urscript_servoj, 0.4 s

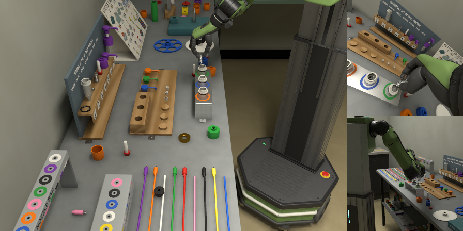R joints -16 37 136 -103 71, 346 -343 173, 0 -1 -100, 57 -82 0, 13, tips 15 32 124, 24 59 125, 6 60 125, -10 42 56. Torso joints 815. Base. Camera 1361 427 857, -58 -53 -62, -66 75 -3
servoj([-0.2780, 0.6407, 2.3663, -1.7912, 1.2438])
rq_move(222)
set_thumb([0.015, 0.032, 0.124])
set_index([0.024, 0.059, 0.125])
set_middle([0.006, 0.060, 0.125])
set_ring([-0.010, 0.042, 0.056])
set_torso([0.815])
set_base([0.000, 0.000, 0.0000])

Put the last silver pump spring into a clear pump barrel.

servoj([-0.3092, 0.6338, 2.3872, -1.7544, 1.2141])
rq_move(254)
set_thumb([0.016, 0.041, 0.121])
set_index([0.023, 0.055, 0.124])
set_middle([0.006, 0.057, 0.123])
